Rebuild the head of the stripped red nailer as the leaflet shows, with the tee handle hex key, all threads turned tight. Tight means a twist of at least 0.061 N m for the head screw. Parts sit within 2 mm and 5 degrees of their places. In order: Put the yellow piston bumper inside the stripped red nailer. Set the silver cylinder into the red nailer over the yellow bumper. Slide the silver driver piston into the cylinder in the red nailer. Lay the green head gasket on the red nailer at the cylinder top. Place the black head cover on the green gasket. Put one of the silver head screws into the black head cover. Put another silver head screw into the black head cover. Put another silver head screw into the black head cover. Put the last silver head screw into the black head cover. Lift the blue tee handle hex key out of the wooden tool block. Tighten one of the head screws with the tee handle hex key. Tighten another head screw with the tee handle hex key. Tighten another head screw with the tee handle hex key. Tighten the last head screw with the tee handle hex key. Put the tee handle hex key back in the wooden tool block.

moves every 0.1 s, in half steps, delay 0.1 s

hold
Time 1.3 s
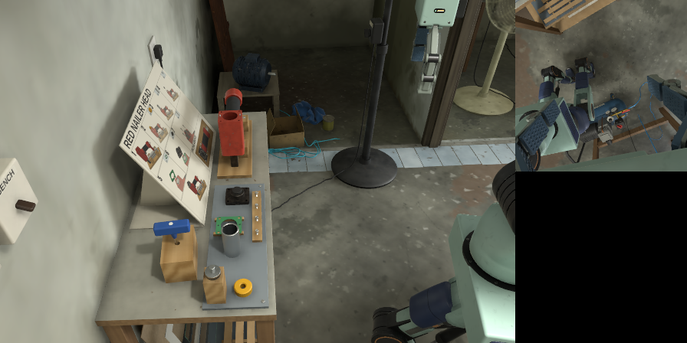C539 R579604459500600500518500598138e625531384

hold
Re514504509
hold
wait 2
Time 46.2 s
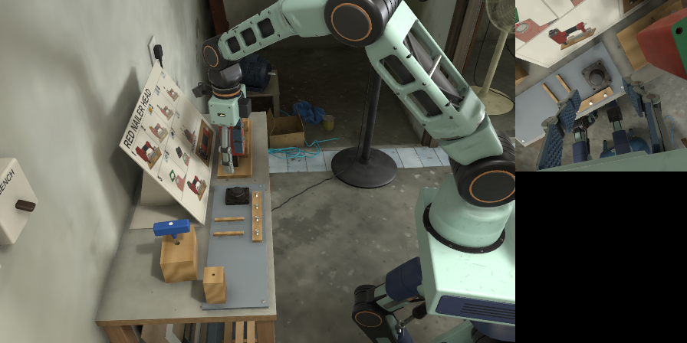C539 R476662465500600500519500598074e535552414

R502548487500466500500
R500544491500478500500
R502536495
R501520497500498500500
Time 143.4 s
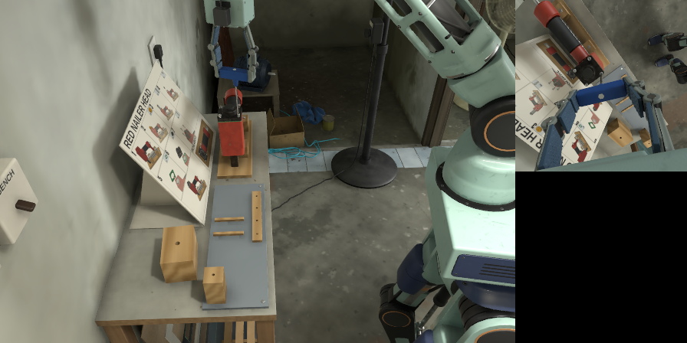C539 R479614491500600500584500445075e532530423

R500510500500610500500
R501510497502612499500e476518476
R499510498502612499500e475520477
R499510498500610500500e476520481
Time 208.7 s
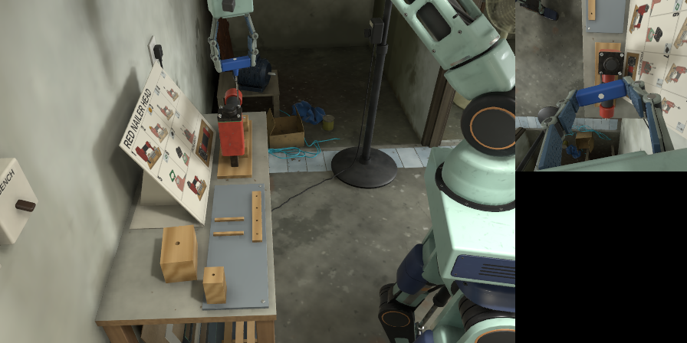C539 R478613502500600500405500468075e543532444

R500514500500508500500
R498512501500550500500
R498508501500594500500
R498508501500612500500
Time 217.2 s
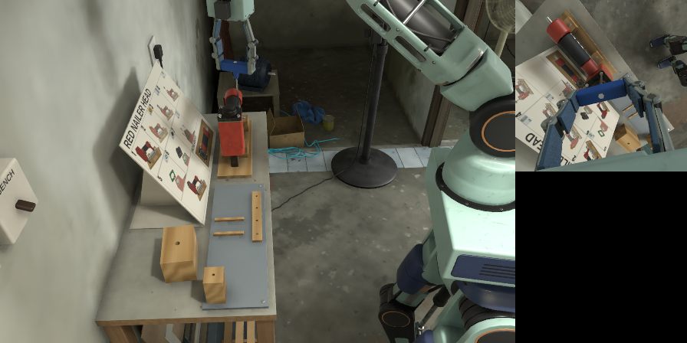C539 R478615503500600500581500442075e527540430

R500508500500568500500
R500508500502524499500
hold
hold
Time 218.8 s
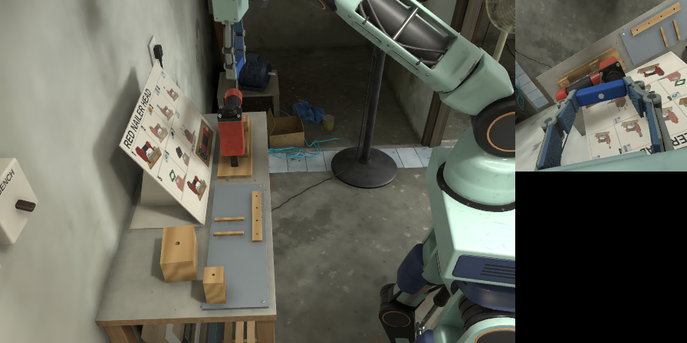C539 R479615503500600501477501403075e523543427

R497504504
hold
hold
R496496502
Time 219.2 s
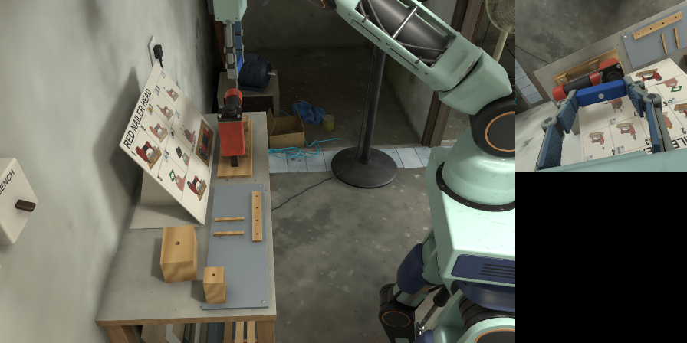C539 R478615503500600500488500401075e523543428

R498488501503492501500
R498484501503450501500
R498480501503408501500
R500484500500390500500
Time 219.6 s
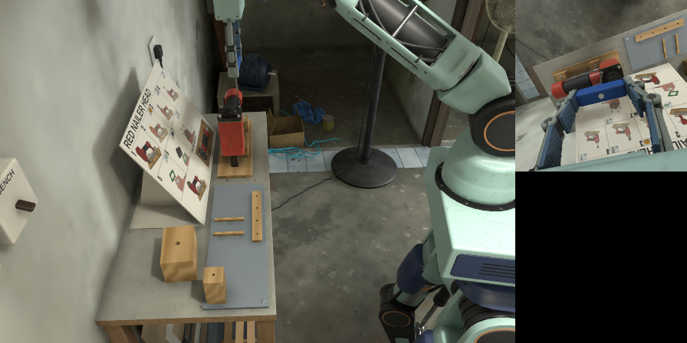C539 R478613503500600501515501401075e525540428

R500486500499388498500e515488510
R496484497499384498500e512490510
R492486493499386498500e513490507
R487490489500384500500
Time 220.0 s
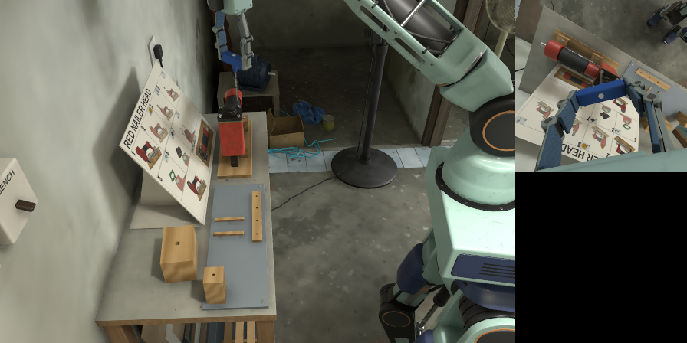C539 R477609503500600501585501447075e528537430

R484496483500386500500
R482498482499386498500
R482500482501386497500
R483502484500386500500
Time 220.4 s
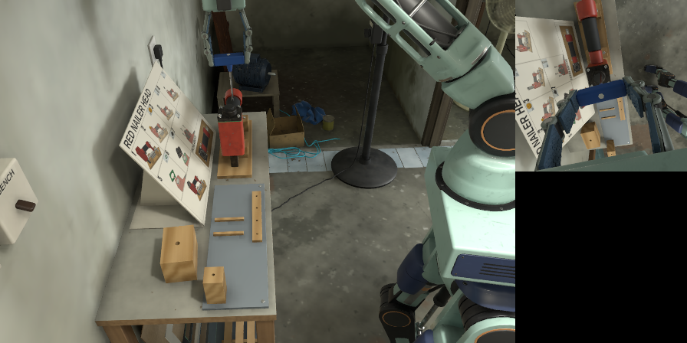C539 R474608499500600501595500531075e530535431

R484500482500386500500
R484498482500386500500
R484500482499386498500e503500501
R484500483501386497500
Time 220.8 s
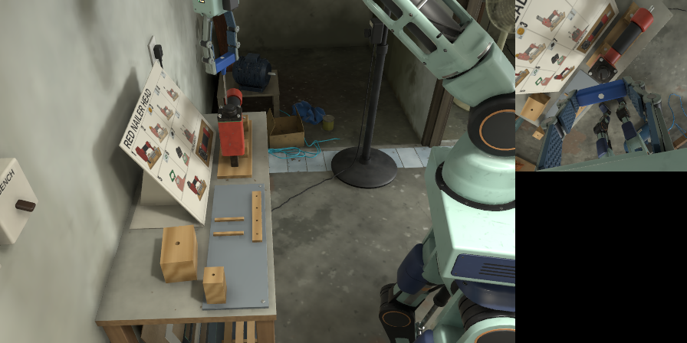C539 R470608495499600501537500593075e532534432

R484502482500386500500
R487504484500386500500
R489508488500384500500
R491510491499386498500
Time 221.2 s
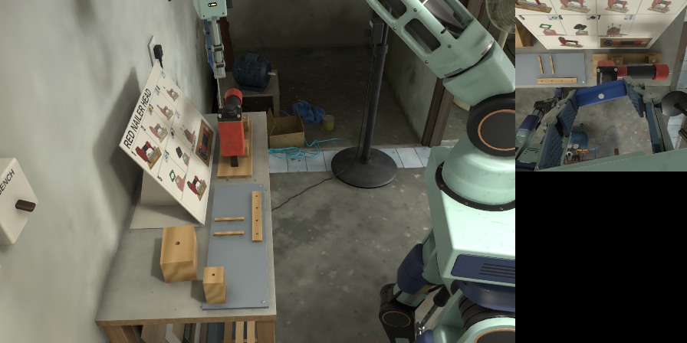C539 R467609491500600501452499588075e534533434

R495512494499384498500
R499514498500386500500
R502512499501394502500
R502506499500436500500
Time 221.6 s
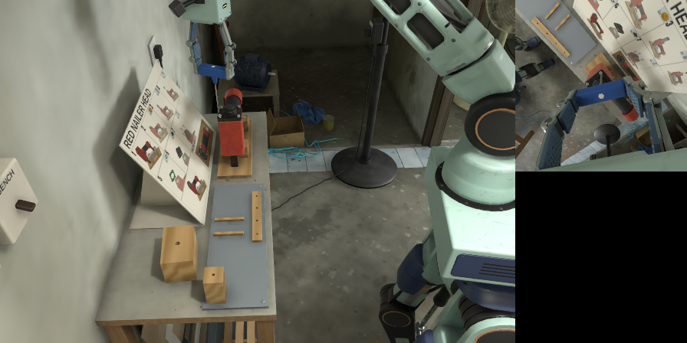C539 R466612490500600500402500520075e536533437

R500502500500478500500
R499502498500496500500
hold
hold
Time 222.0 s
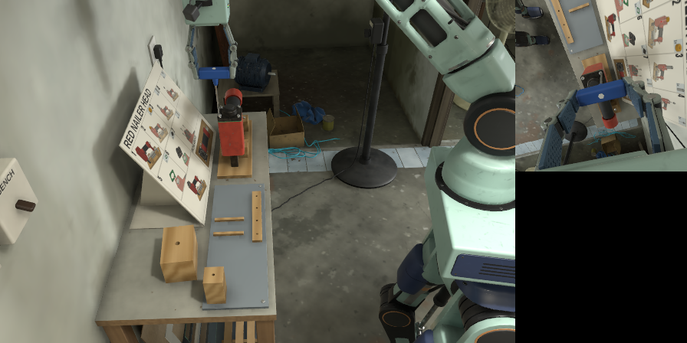C539 R466613490500600500400500501075e536533437

R500502500
R498504501
R500510500
R500514500500506500500
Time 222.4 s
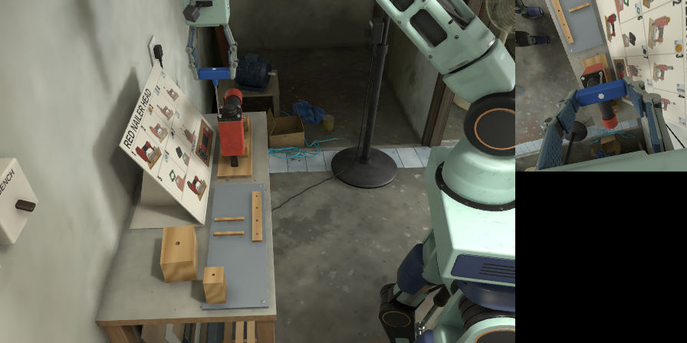C539 R466613490500600500400500501075e536533437

R500516500500546500500e487506489
R498518501499588498500e482508482
R497520499499606498500e483508484
R498520501500610500500e483508484
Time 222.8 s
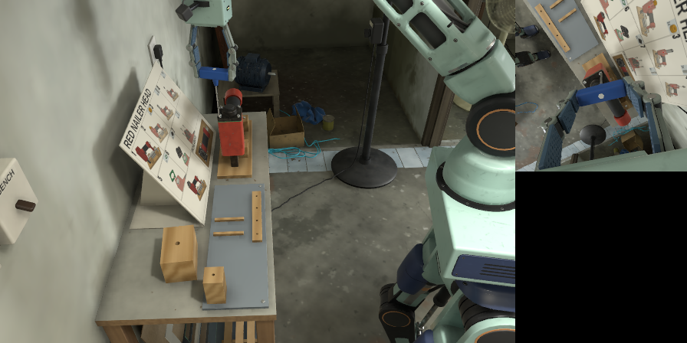C539 R466613490499600501410499543075e534534435

R498520501500610500500
R496520502500610500500
R496518502500610500500
R496518502498610501500
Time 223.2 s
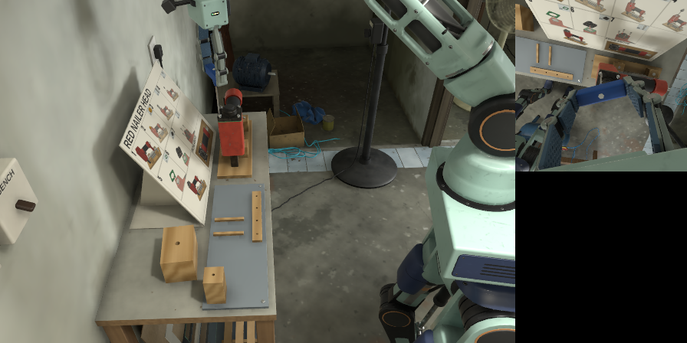C539 R466613491500600501471499596075e531535431

R498518501498612501500
R498518501499612503500
R498518501501610502500
R496518502500610500500
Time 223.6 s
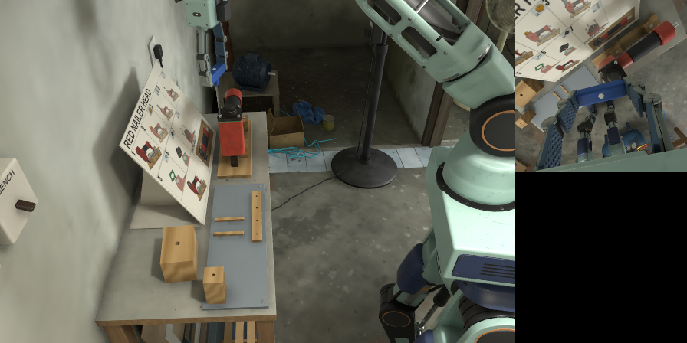C539 R466613491500600501552499585075e529536429

R496518502498610501500
R496518502499612503500e482512482
R496518502501610502500
R496518500503610501500
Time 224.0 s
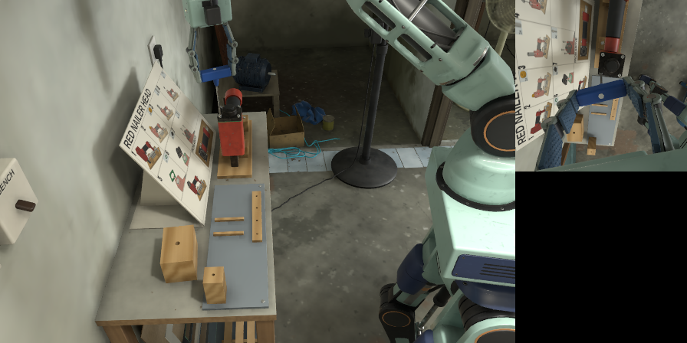C539 R467613491500600500598500519075e525539426

R496518502501610502500
R498518501501610502500
R496518502501610502500
R496518502501610502500
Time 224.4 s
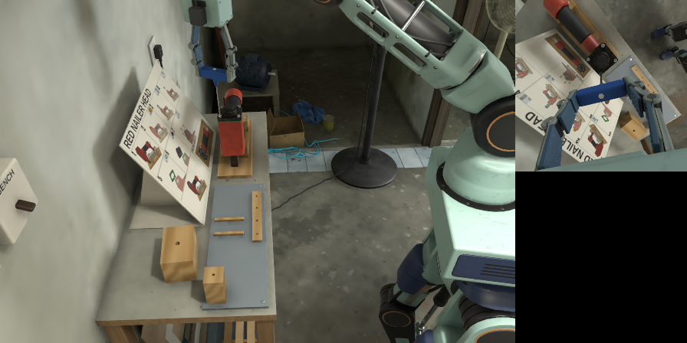C539 R467613491500600500580500440075e523541424

R496518502501610502500e483516480
R496518502503612501500
R496518500503612501500
R496518502503612501500
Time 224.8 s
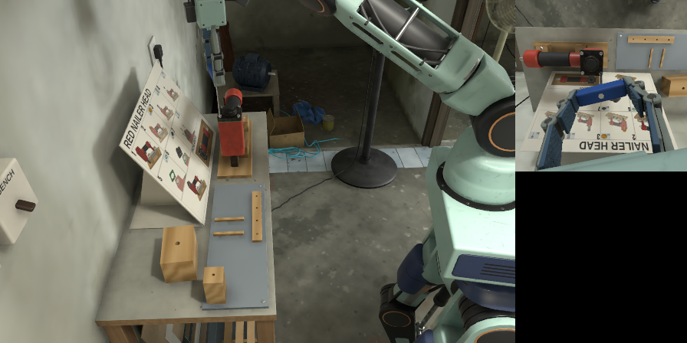C539 R467613490500600500509500400075e520544421

R496518502501612502500
R496518502500604500500
R496518502500564500500
R498518501502524499500
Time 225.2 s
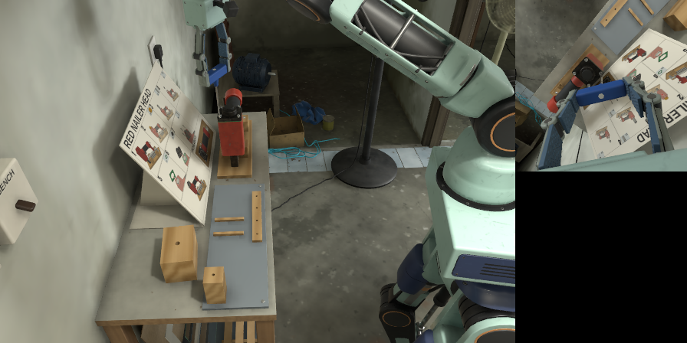C539 R466613490500600500438500422075e519546420

hold
R499518503500502500500
R497516504
R498504501
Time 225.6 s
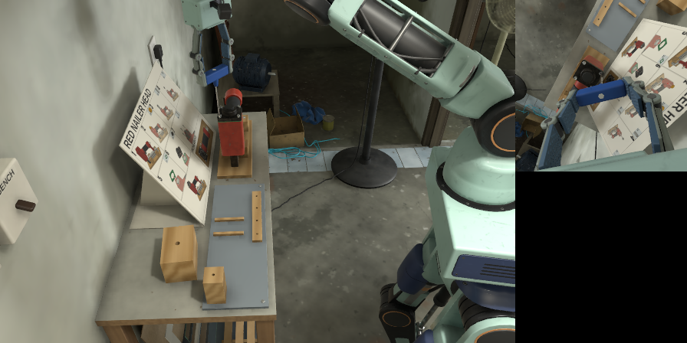C539 R467613490499600500434500425075e519546420

R498492501502492499500
R500490500502452499500e503494501
R500494500500408500500e505492506
R501500502499388498500
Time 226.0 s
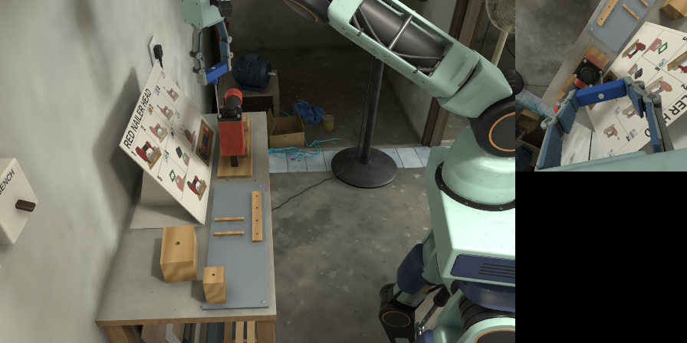C539 R466612490500600501456501410075e519544420

R502500504499384498500
R499498503500384500500
R498498501500386500500
R500500500500386500500
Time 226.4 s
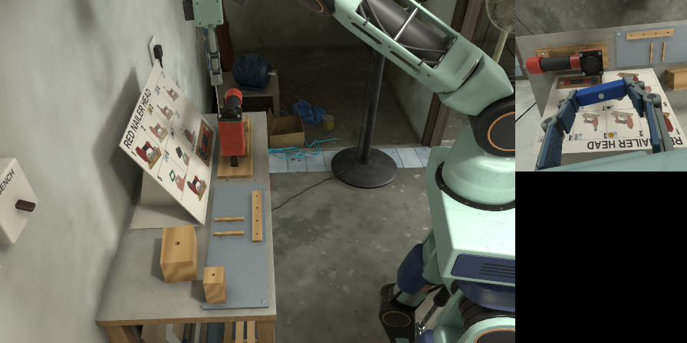C539 R466612491500600501541501409075e522541423

R500500500499386498500e509492509
R500500500499386498500
R498500501500382500500
R498500501500384500500
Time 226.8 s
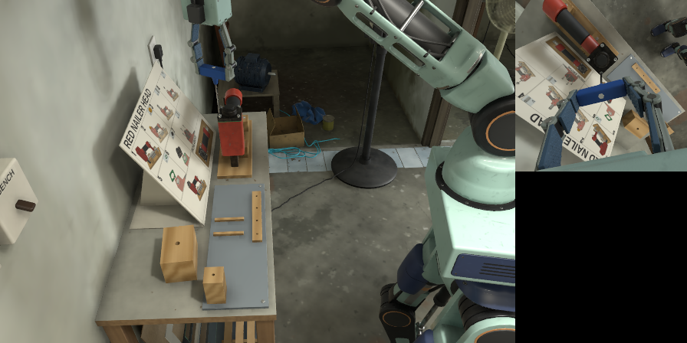C539 R466612491500600500597500474075e525539425

R500500500499386498500
R497500499499384498500
R499500498500384500500e509494509
R500500500500386500500
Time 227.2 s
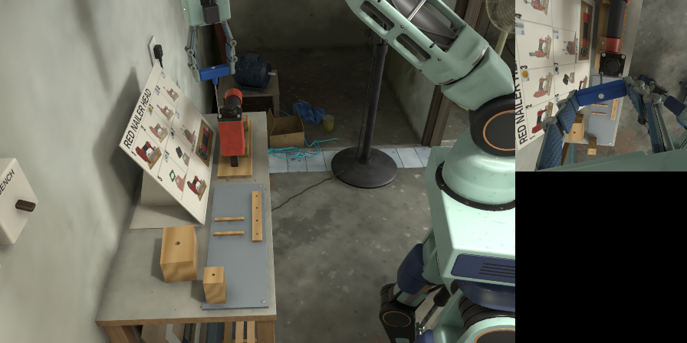C539 R466612491500600500581500558075e528537428

R499500498500384500500
R500500500499384498500
R502500499499384498500
R500500500500384500500
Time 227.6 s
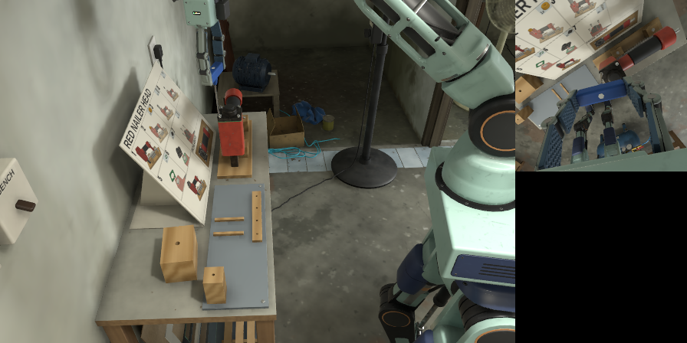C539 R466612491500600500506500600075e530536431

R502500499500384500500
R502500499500384500500
R499500498500386500500
R499500498500386500500e507496510
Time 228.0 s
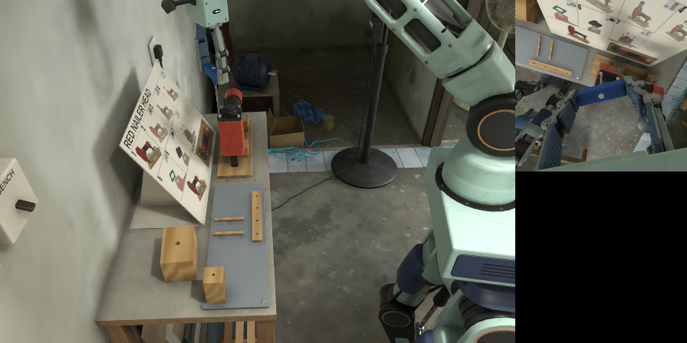C539 R466613490500600500427500568075e534534435

R502500499502384499500
R502500499502382499500
R501498502499386498500
R501500502499384498500
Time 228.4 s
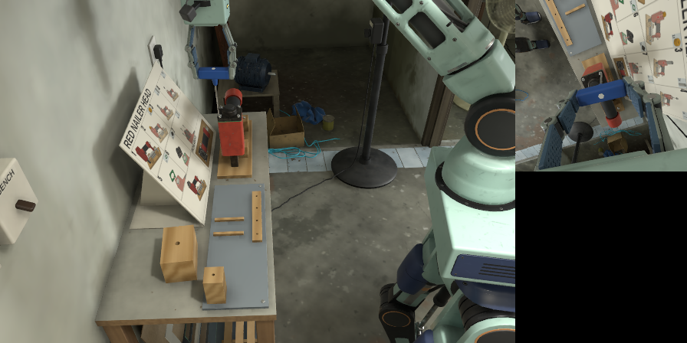C539 R466612490500600501401500486075e536533437

R501502502500390500500
R502500499500420500500
R502500499500454500500e520500530
R500500500500480500500
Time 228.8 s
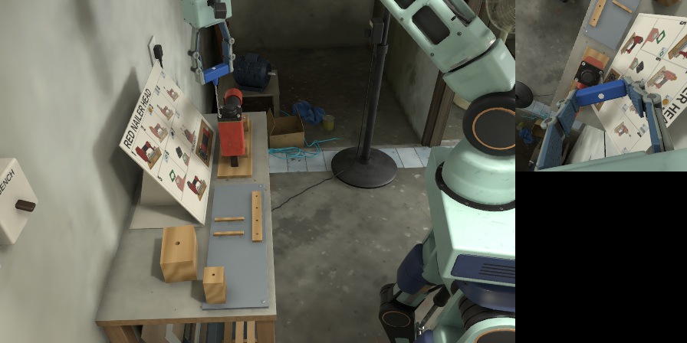C539 R466613490500600501433501426075e540533442

hold
hold
R499500498500500500500
hold
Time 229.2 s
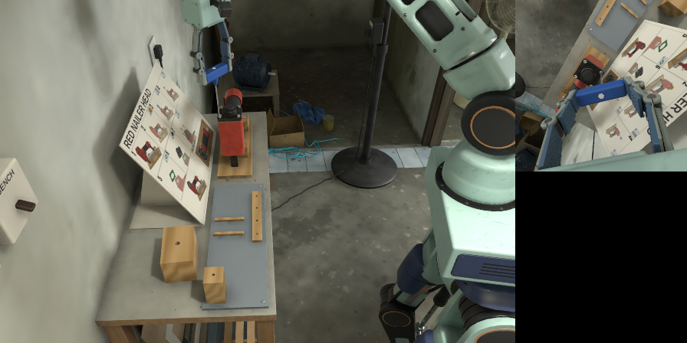C539 R466613491500600501437500422075e540533443

R499500498
R499500498499498498500
hold
R500502500
R502506499
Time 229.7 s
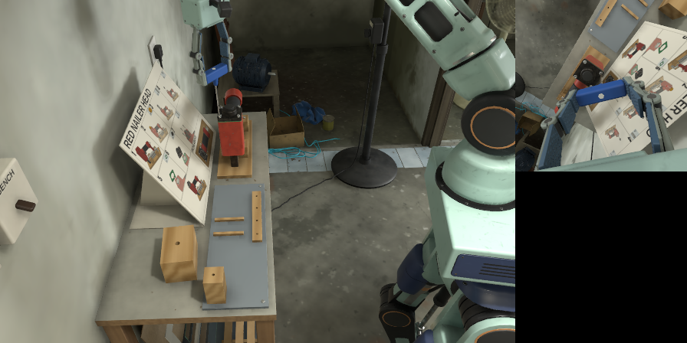C539 R466613490501600500438501422075e540534443

R502512499500510500500
R500514500500550500500
R497516499500594500500
R497516499500614500500
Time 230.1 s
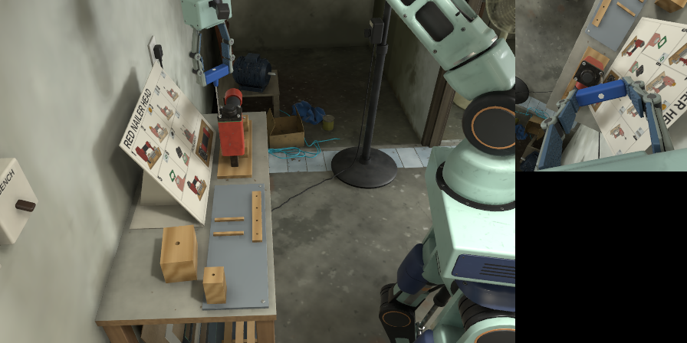C539 R466613490500600500420500440075e539533442

R497516499500618500500
R497516499500618500500
R497516499500618500500
R497516499500616500500
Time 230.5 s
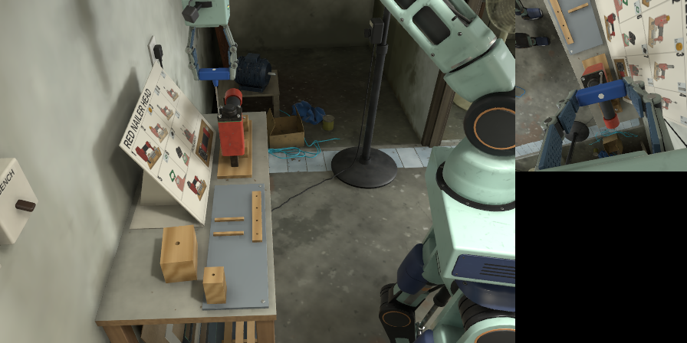C539 R466613490500600501403500525075e537533438

R497516499498618501500
R497516499498618501500
R497516499498616501500
R497516499500616500500
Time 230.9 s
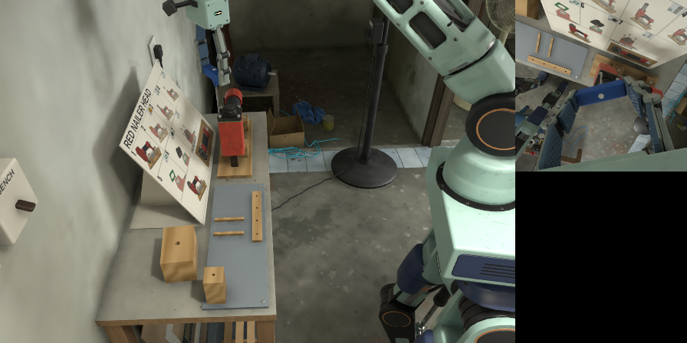C539 R466613490500600501458499591075e534534435

R497516499498618501500
R497516499498618501500
R497516499498618501500
R497516499498618501500
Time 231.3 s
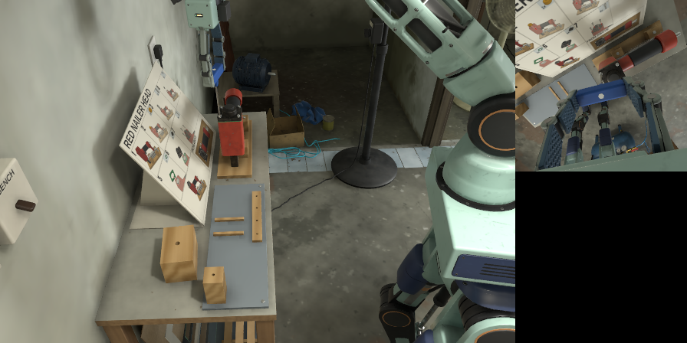C539 R466613491500600501544499590075e531535432

R497516499498618501500
R497516499498618501500
R497516499498616501500
R499516498501616502500
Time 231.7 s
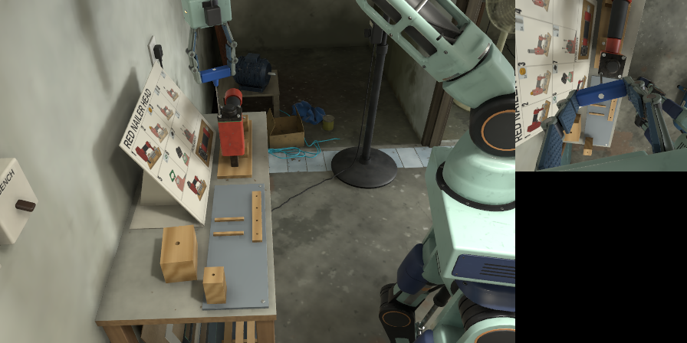C539 R466613491500600501597499522075e529537430

R499516498501618502500
R497516499499620503500e481514481
R497516499498618501500
R496516497500616500500
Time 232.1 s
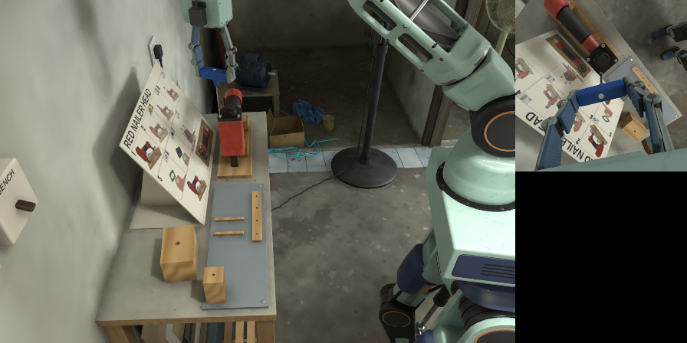C539 R467613491500600500578500438075e525539426

R496514497500608500500
R497514499500568500500
R497514499500524500500
hold
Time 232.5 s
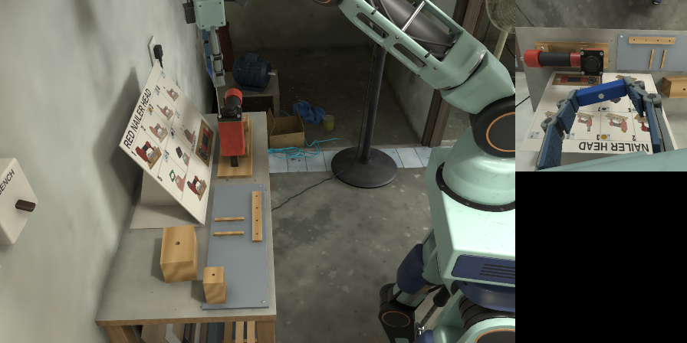C539 R466613490501600501527500404075e524540424

hold
R498502501
R501492502498492501500
R501490502498454501500
